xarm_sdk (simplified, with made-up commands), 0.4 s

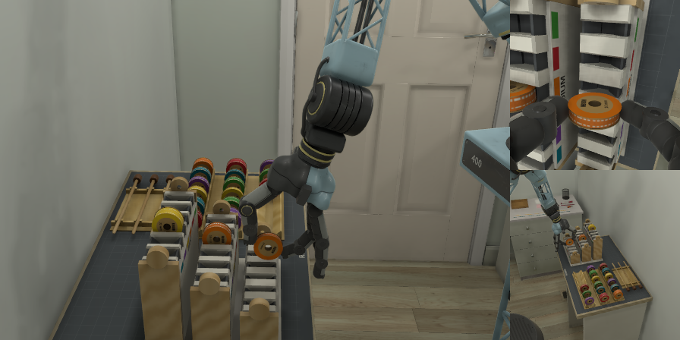R 615 25 124, 36 -10 -93, -90 23 -38, 46, tips 0 -36 176, 30 103 174, 0 33 178, -30 95 176. Base. Camera 854 929 727, -20 -87 -44, -97 22 0
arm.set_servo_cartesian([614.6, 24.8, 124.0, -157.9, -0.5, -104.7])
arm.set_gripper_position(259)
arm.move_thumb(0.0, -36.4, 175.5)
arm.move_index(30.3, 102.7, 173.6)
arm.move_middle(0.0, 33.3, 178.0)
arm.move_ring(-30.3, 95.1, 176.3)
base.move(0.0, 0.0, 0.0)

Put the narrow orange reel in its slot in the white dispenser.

arm.set_servo_cartesian([615.1, 22.8, 123.0, -157.9, -0.4, -104.7])
arm.set_gripper_position(173)
arm.move_thumb(0.0, -28.3, 173.5)
arm.move_index(30.3, 108.4, 169.5)
arm.move_middle(0.0, 20.1, 174.9)
arm.move_ring(-30.3, 94.8, 176.5)
